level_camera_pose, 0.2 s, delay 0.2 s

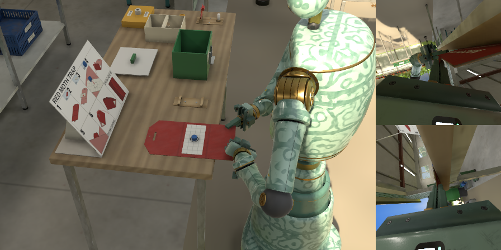R 145 1197 1321, -77 1 -64, 1 100 0, 1. L 171 1181 1222, -4 30 95, -88 -47 11, 1. Base. Camera 1201, -1 67 74, 100 2 0
R536799580423501436501600500001 L543795556496530595412453511001 B500500500

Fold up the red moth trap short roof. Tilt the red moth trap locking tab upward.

R536799580423500436501600499000 L542795555501532595406468512020
